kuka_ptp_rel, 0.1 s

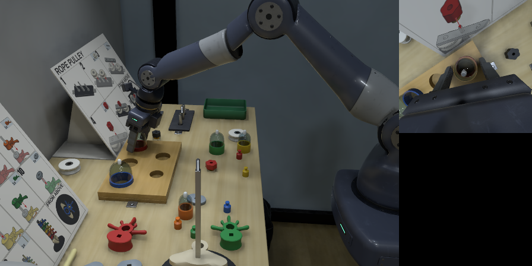R joints 16 60 55 -1 47 0, 695 -188 42, 30 -9 -95, -28 -96 1, 66. Torso joints 498. Base. Camera 424 756 558, 9 -89 -45, -100 -10 0

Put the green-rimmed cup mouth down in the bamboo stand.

; hold
